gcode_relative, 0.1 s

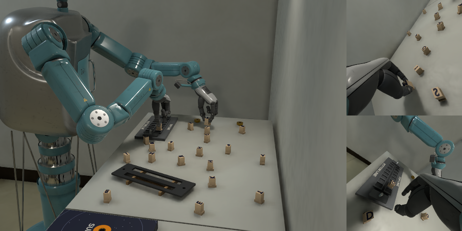R 435 -42 80, 1 3 -100, 44 90 3, 18, tips 15 24 124, 15 71 126, 7 43 73. L 625 78 47, 0 0 -100, -78 62 0, 4, tips 15 -33 124, 16 -61 125, 7 -44 71. Base. Camera 460 -1396 564, 1 95 -32, 100 -2 0

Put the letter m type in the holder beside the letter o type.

T1 G91 G1 X0.8 Y-26.2 Z0.2 A0.1 B0.2 C-4.5 S18.9
T1 M100 (middle) 0.0 0.0 1.1
T2 G91 G1 X-7.2 Y-1.1 Z10.2 A0.0 B-0.6 C-5.6 S0.0
T2 M100 (middle) 0.0 -0.1 -1.6
